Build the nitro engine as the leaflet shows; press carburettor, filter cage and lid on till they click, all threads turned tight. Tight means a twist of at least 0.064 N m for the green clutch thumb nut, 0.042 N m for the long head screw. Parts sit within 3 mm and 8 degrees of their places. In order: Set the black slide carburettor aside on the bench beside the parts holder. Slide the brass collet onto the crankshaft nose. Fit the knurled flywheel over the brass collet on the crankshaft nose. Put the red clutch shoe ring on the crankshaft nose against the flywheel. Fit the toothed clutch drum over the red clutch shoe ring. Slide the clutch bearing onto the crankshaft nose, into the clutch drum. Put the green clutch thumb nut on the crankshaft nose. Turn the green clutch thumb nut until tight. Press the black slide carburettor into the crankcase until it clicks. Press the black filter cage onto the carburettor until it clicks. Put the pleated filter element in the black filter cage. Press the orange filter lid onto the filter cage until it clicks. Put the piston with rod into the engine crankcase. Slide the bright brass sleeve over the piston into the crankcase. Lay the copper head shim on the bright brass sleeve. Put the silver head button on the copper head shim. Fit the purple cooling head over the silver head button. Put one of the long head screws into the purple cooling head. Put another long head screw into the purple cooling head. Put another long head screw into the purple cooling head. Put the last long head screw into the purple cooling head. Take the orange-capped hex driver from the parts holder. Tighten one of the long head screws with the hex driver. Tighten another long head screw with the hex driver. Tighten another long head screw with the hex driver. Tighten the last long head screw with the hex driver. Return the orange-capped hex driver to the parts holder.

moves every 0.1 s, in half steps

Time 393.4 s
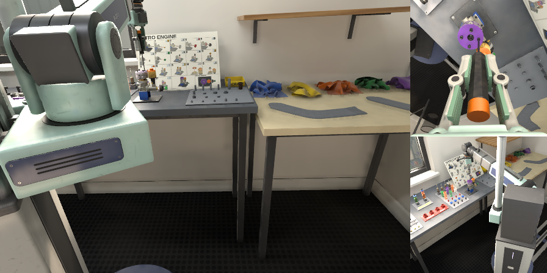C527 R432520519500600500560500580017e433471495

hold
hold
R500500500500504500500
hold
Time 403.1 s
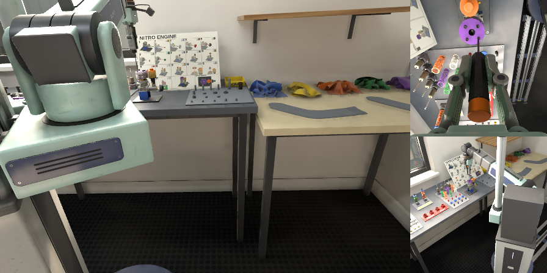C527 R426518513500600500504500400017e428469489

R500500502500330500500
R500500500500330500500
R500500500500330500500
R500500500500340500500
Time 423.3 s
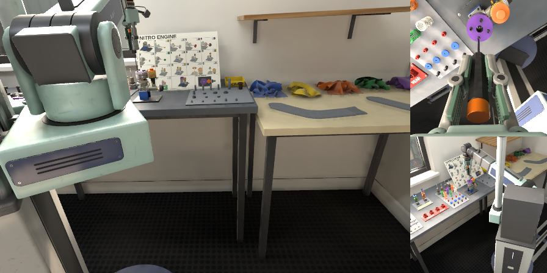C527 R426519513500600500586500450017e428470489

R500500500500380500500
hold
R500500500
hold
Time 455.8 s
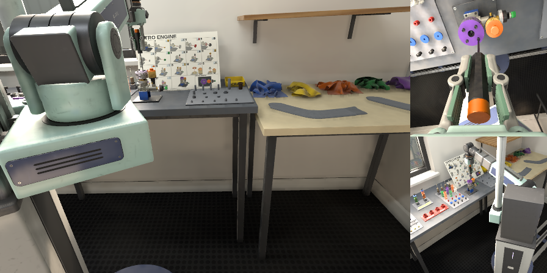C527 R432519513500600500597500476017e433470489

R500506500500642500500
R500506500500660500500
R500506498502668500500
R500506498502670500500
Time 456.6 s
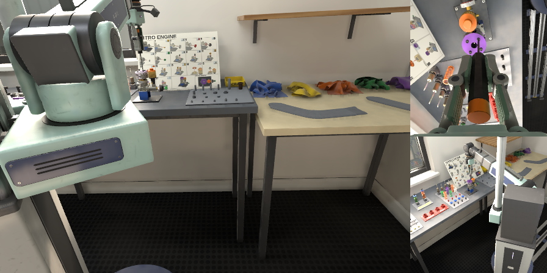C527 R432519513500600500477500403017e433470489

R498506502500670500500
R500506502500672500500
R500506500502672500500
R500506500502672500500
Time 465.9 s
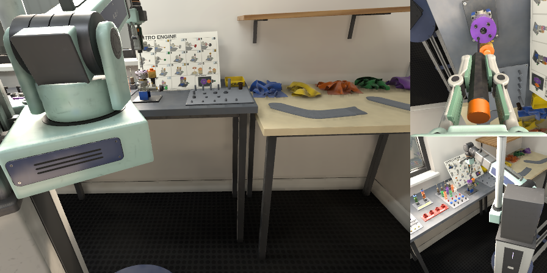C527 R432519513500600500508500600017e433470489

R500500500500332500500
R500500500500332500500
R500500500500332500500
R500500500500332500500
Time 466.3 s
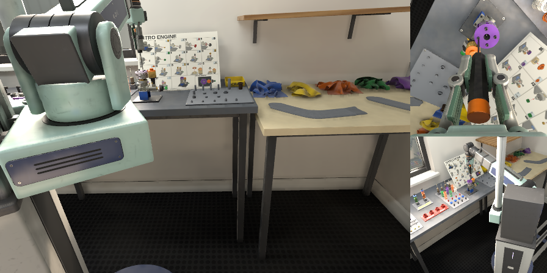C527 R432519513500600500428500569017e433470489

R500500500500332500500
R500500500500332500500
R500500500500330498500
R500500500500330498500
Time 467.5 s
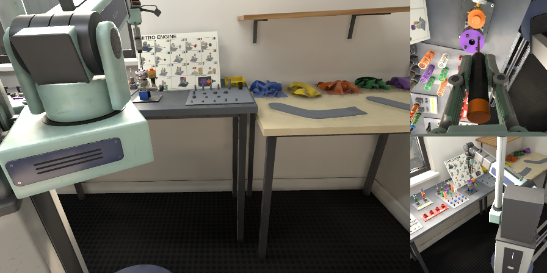C527 R432519513500600500533500405017e433470489

R500498500500330500500
R500498500500330500500
R500500500500340500500
R500500500500382500500
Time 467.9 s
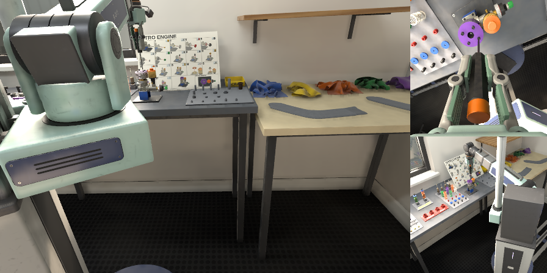C527 R432519513500600500593500464017e433469489

R500500500500430500500
hold
R500500500500488500500
hold
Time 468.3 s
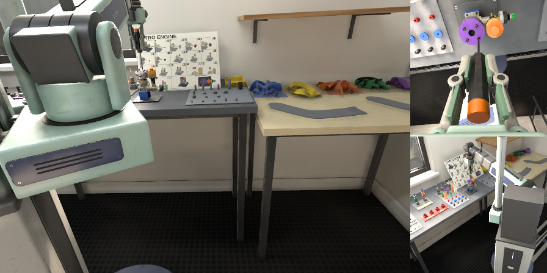C527 R432519513500600500599500484017e433469489

hold
hold
R500506500500506500500
R500510500500520500500
R500510500500560500500
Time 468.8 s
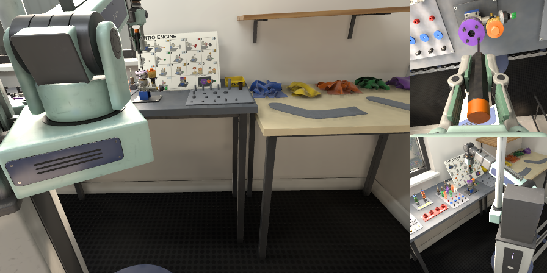C527 R432520513500600500598500480017e433470489

R500506500500606500500
R500504500500642500500
R500504500500660500500
R500504500500668500500
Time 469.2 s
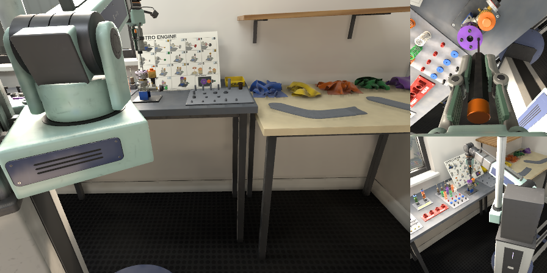C527 R432520513500600500562500421017e433470489

R500504500500670500500
R500504500500670500500
R500504500500670500500
R498504500500670500500
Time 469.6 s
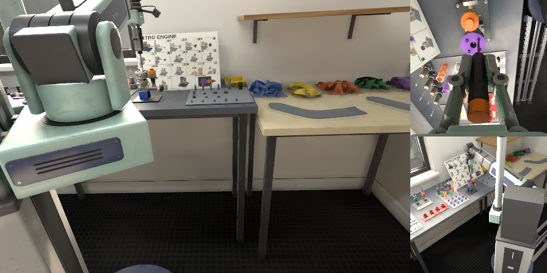C527 R432520513500600500478500403017e433470489

R498504500500672500500
R498504500500672500500
R500504500500672500500
R500504502500670500500
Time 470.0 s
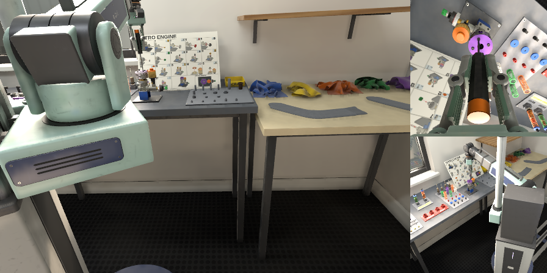C527 R432520513500600500410500457017e433470489

R500504502500670500500
R500504500500670500500
R500504500502672500500
R500504500502672500500
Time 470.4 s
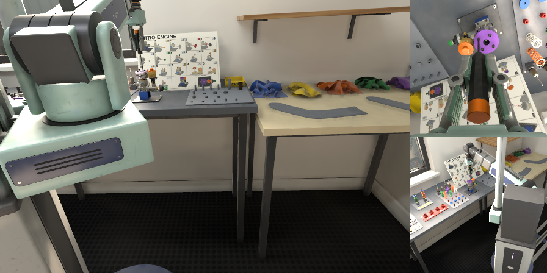C527 R432520513500600500406500533017e433470489

R500504500502666500500
R500504502500638500500
R500504502500606500500
R500504500500580500500
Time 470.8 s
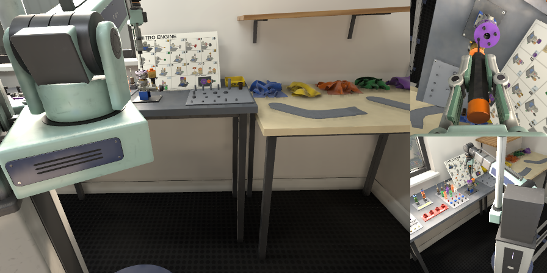C527 R432520513500600500461500592017e433470489

R500504500500566500500
R500504500500560500500
R500504500500562500500
R500504500500590500500
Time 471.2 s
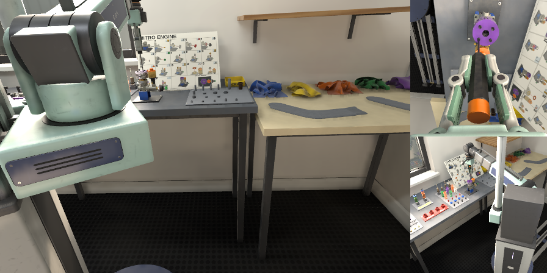C527 R432520513500600500493500600017e433470489

R500504500500622500500
R500504500500650500500
R500504500500662500500
R500504500500668500500
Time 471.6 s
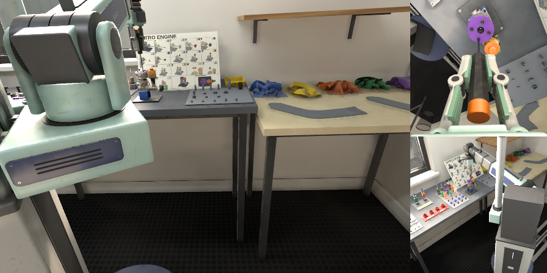C527 R432520513500600500563500578017e433470489

R500504500500660500500
R500498500
R500492500500544500500
R500492500500462500500
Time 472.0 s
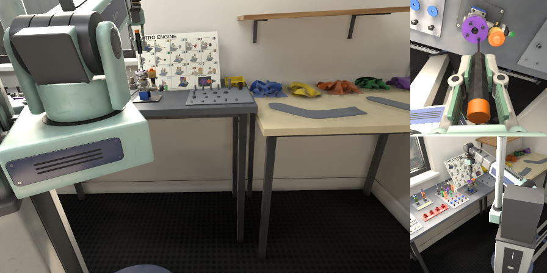C527 R432519513500600500594500534017e433470489

R500492500500400500500
R500496500500360500500
R500498500500342500500
R500500500500336500500
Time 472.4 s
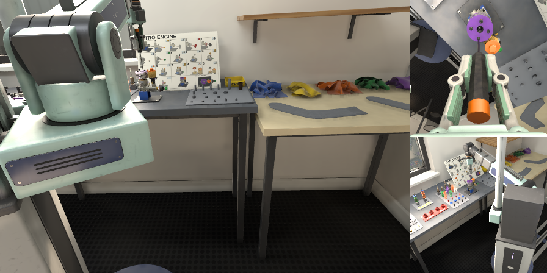C527 R432519513500600500550500587017e433469489

R500500500500332500500
R500500500500332500500
R500500500500332500500
R500500500500332500500
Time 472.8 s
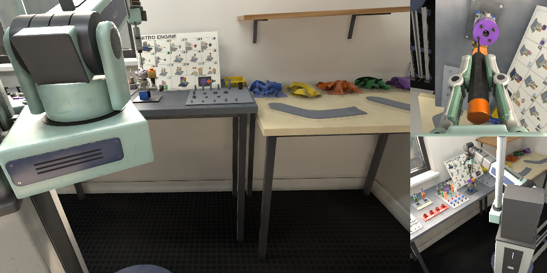C527 R432519513500600500465500594017e433470489

R500500500500332500500
R500500500500332500500
R500500498500332500500
R500500498500330500500
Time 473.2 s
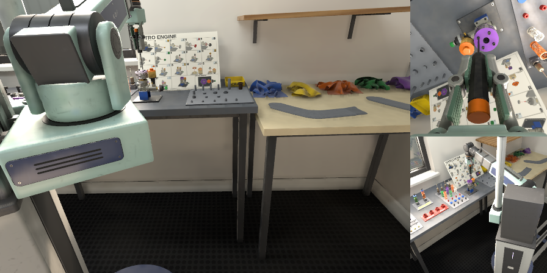C527 R432519513500600500405500532017e433470489

R500500498500330500500
R500500500500330500500
R500500500500332500500
R500500500500332500500
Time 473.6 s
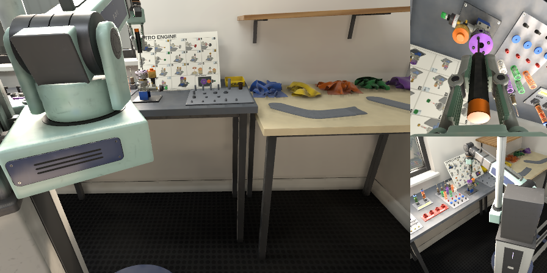C527 R432519513500600500416500446017e433470489

R500500500500332500500
R500500500500332500500
R502500500500332500500
R502500500500332500500
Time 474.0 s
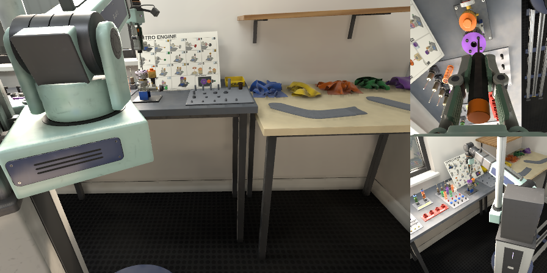C527 R432519513500600500489500401017e433470489

R502500502500330500500
R500500502500330500500
R500500502500330500500
R498498500500332500500
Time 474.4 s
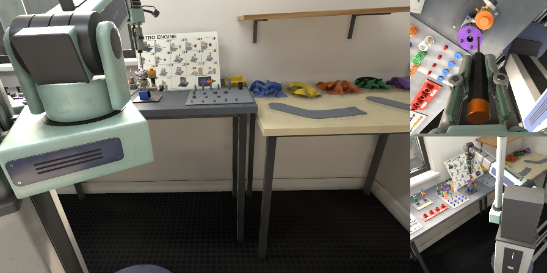C527 R432519513500600499570500429017e433470489

R500498500500340500500
R500498500500382500500
R500500500500428500500
hold
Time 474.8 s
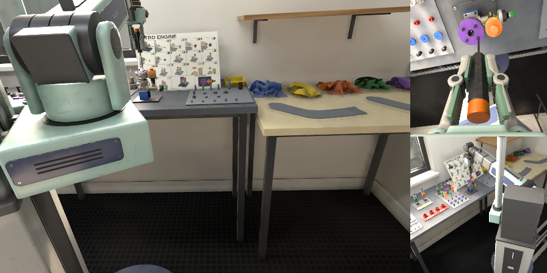C527 R432519513500600500598500482017e433469489

hold
hold
hold
R500506500500506500500
R500512500500520500500
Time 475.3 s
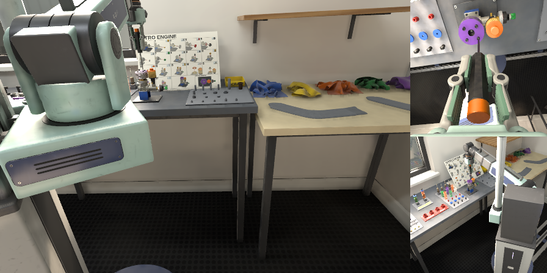C527 R432519513500600500599500485017e433470489

R500512500502562500500
R500508500502606500500
R500504500502642500500
R500504500500660500500
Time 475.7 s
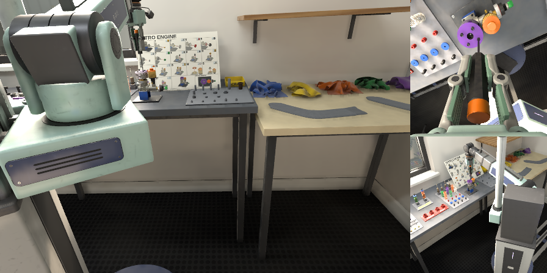C527 R432520513500600500584500445017e433471489

R500504500500666500500
R500504500500670500500
R500504500500670500500
R500504500500672500500
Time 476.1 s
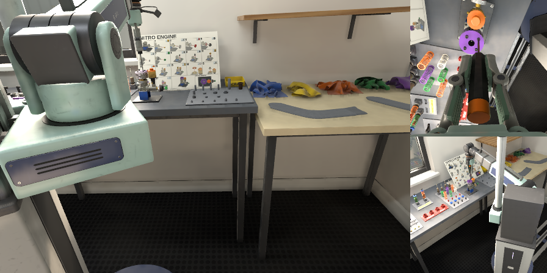C527 R432520513500600500511500401017e433471489

R498504500500672500500
R498504500500672500500
R498504500500672500500
R500504502500666500500
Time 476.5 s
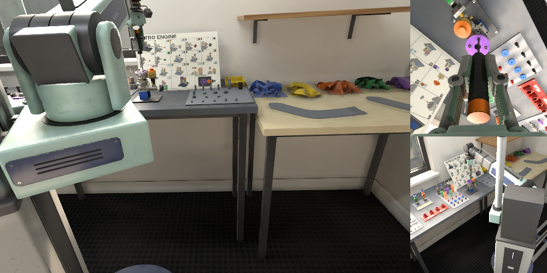C527 R432520513500600500429500430017e433471489

R500504502500638500500
R500504502500606500500
R500504500502578500500
R500504500502564500500
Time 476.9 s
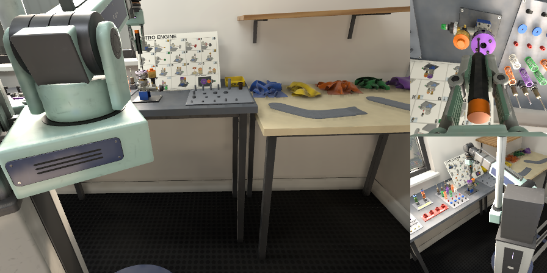C527 R432520513500600500401500487017e433471489

R500504500502560500500
R500504502500564500500
R500504502500590500500
R500504502500622500500
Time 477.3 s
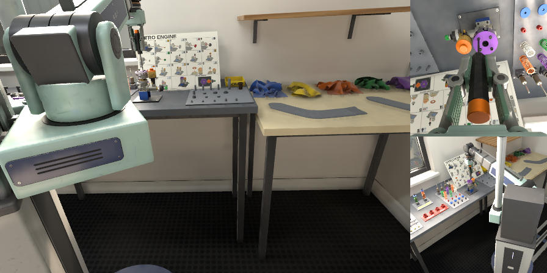C527 R432520513500600500402500521017e433471489

R500504500502650500500
R500504500502664500500
R500504500502668500500
R500504500500670500500
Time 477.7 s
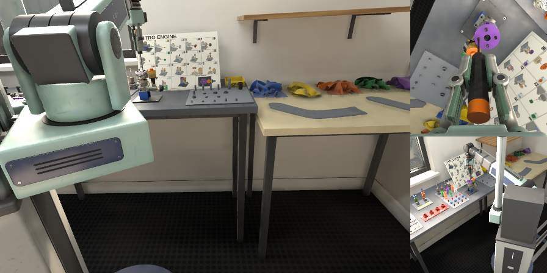C527 R432520513500600500447500585017e433471489

R500504500500670500500
R500504500500672500500
R500504500500672500500
R500504500500672500500
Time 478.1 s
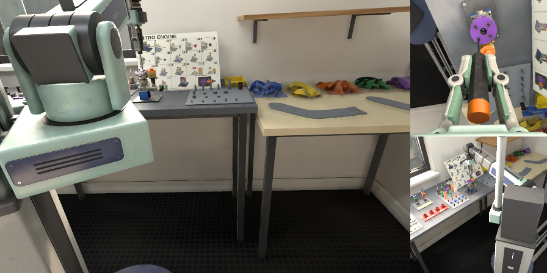C527 R432520513500600500534500594017e433471489

R500504500500672500500
R500504500500660500500
R500498500
R500492500500544500500
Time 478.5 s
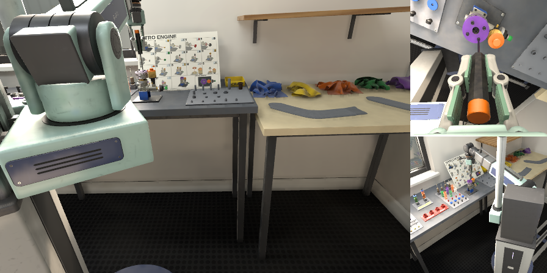C527 R432520513500600500592500539017e433471489

R500490500500462500500
R500492500500400500500
R500496500500360500500
R500500500500342500500
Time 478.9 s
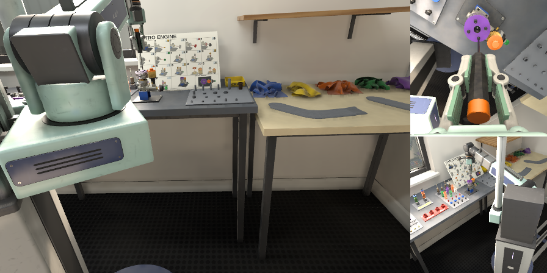C527 R432519513500600500575500567017e433470489

R500500500500336500500
R500500500500334500500
R500500500500332500500
R500500500500332500500
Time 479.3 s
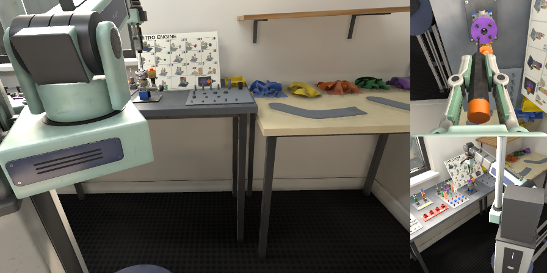C527 R432519513500600500497500600017e433470489

R500500500500332500500
R500500500498332500500
R498500498498332500500
R498500498500330500500
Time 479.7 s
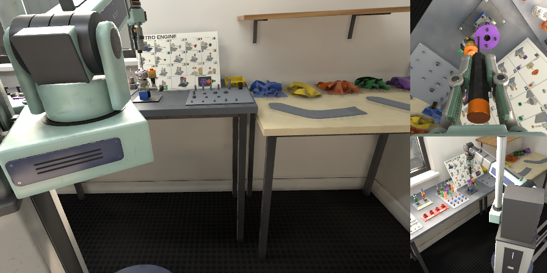C527 R432519513500600500428500569017e433470489

R500500498500330500500
R500498500500332500500
R502498500500332500500
R502500500500332500500
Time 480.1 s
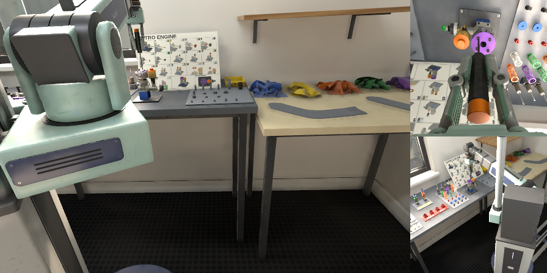C527 R432519513500600500403500477017e433470489

R502500500500332500500
R500500500500332500500
R500500500500330500500
R500500500500330500500
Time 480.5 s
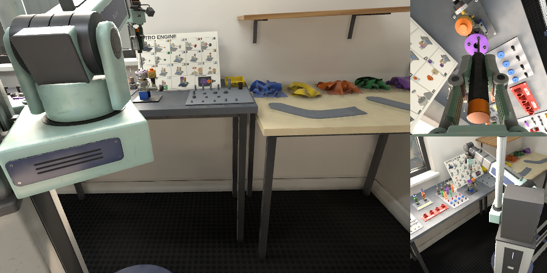C527 R432519513500600500457500410017e433470489

R500500502500330500500
R500500502500332500500
R500500502500332500500
R500500500500332500500
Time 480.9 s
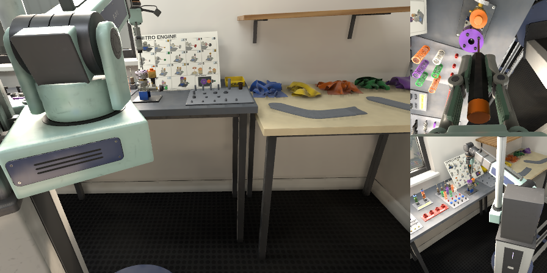C527 R432519513500600500543500410017e433470489

R500500500500332500500
R500500500500340500500
R500500500500380500500
R500500500500428500500
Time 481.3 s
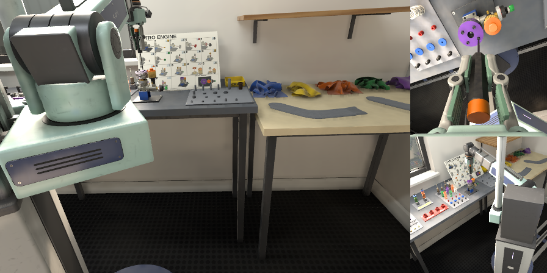C527 R432519513500600500596500471017e433470489

hold
hold
hold
hold
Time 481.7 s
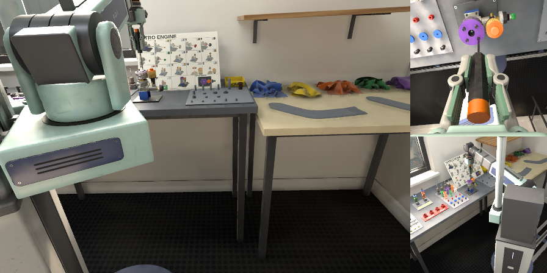C527 R432519513500600500599500485017e433470489

R500506500500506500500
R500512500500518500500
R500512500500560500500
R500508500500606500500
